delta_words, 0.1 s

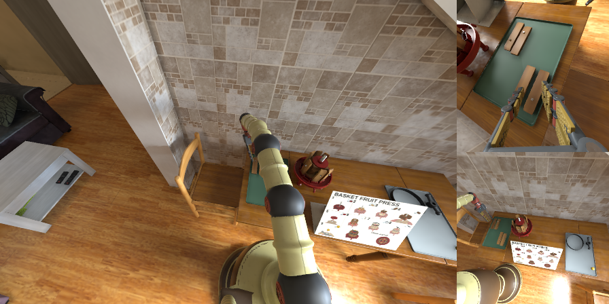R 191 905 657, 28 86 -42, -95 18 -27, 42. Base. Camera 1748, 0 79 61, 100 0 0

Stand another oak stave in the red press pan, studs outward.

R right 15 down 24 away 11 tipaway 8 cw 17 tipleft 7 B500500500
